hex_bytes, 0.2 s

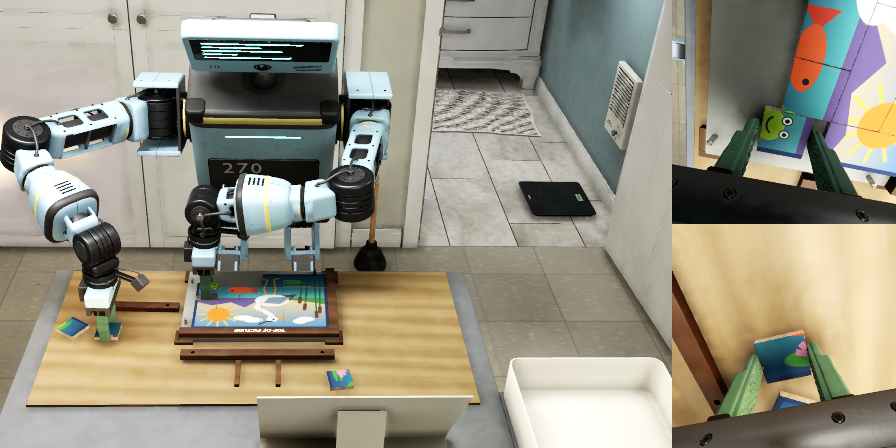R -427 1150 1379, 0 100 0, 1 0 -100, 47. L -239 1139 1512, 0 100 0, 5 0 -100, 52. Base. Camera 1173, 2 54 84, 100 -4 0

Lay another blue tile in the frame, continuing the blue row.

7FE8068048008008009C48007FC7E4731800800875800800800
